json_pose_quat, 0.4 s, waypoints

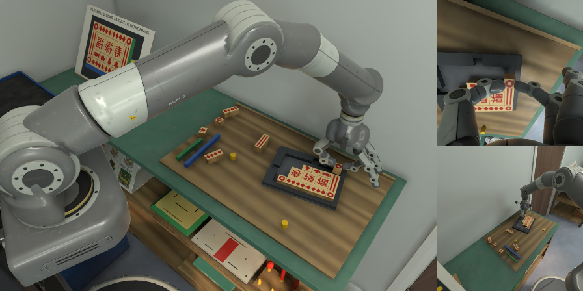R 777 -53 65, 3 -5 -100, 57 -82 6, 16, tips 0 -22 158, 30 108 169, 0 18 160, -30 108 169. Camera 124 -485 805, 36 64 -68, 87 -49 0
{"arm": {"position": [0.777, -0.053, 0.065], "rotation": [0.027, 0.954, 0.298, 0.008], "gripper": 0.016, "thumb": [0.000, -0.022, 0.158], "index": [0.030, 0.108, 0.169], "middle": [0.000, 0.018, 0.160], "ring": [-0.030, 0.108, 0.169]}}

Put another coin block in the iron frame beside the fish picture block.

{"arm": {"position": [0.777, -0.055, 0.043], "rotation": [0.028, 0.957, 0.290, 0.008], "gripper": 0.001, "thumb": [0.000, -0.020, 0.157], "middle": [0.000, 0.014, 0.158]}}
